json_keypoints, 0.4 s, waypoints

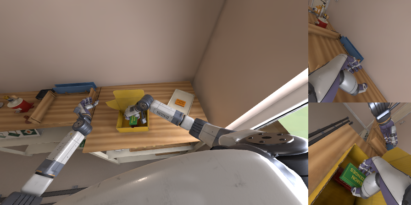R 506 13 79, 13 -3 -99, 25 97 0, 48, tips 15 14 124, 21 76 125, 4 76 125, -13 76 122, -27 72 109. L 666 243 181, 77 -58 -26, -60 -80 0, 44, tips 15 -17 125, 21 -76 125, 4 -76 126, -13 -77 121, -27 -79 109. Base. Head -18 53. Camera 120 -23 739, 57 -18 -80, -30 -95 0
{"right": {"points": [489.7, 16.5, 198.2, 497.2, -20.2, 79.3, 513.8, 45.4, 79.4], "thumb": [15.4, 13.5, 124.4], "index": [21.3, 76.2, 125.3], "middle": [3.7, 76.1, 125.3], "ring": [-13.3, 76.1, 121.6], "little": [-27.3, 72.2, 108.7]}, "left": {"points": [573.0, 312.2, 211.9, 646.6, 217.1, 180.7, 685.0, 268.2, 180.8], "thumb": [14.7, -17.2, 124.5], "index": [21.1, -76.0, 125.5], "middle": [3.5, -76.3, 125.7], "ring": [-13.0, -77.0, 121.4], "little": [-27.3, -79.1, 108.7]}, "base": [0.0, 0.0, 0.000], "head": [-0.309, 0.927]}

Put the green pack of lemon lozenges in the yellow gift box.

{"right": {"points": [491.5, 16.9, 156.1, 501.3, -12.4, 37.2, 514.2, 38.6, 37.3], "thumb": [15.1, 23.2, 123.5], "index": [21.1, 71.8, 124.9], "middle": [4.7, 73.1, 125.3], "ring": [-12.3, 75.1, 121.6], "little": [-27.3, 72.0, 108.7]}, "left": {"points": [573.2, 312.4, 211.8, 646.6, 217.1, 180.7, 685.2, 268.5, 180.8], "thumb": [14.7, -16.7, 125.0], "index": [21.1, -75.9, 125.4], "middle": [3.5, -76.4, 125.7], "ring": [-13.0, -76.4, 121.8]}, "base": [0.0, 0.1, 0.000], "head": [-0.310, 0.927]}
